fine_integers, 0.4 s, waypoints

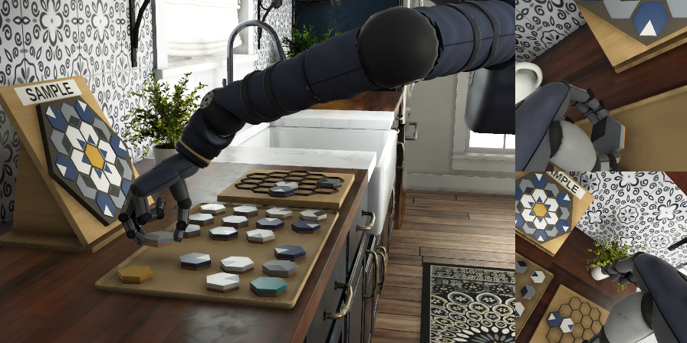R 439 35 1329, 0 0 -100, 100 0 0, 96, tips 15 -12 123, 21 106 124, 4 106 125, -13 107 122, -28 104 102. L 588 407 963, 0 0 -100, -95 -32 0, 41, tips 15 -18 124, 24 -75 125, 7 -75 125, -10 -40 62, -21 -39 56. Camera 148 1341 1283, 28 -94 -21, -96 -28 0
43941,3515,132915,-22206,-22212,4,9600,1494,-1202,12307,2111,10563,12424,395,10632,12533,-1255,10667,12163,-2815,10435,10223,58766,40675,96279,-25531,18251,27,4141,1520,-1820,12415,2370,-7452,12526,655,-7470,12488,-998,-4008,6249,-2078,-3941,5625

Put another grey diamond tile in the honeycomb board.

43946,3481,132886,-22201,-22213,1,9600,1492,-1200,12307,2112,10562,12425,393,10631,12533,-1256,10666,12164,-2816,10434,10224,56793,34330,97454,-22852,21481,24,2681,1582,-2962,12221,2352,-6755,12424,646,-6879,12317,-990,-4107,5775,-2086,-3994,5291
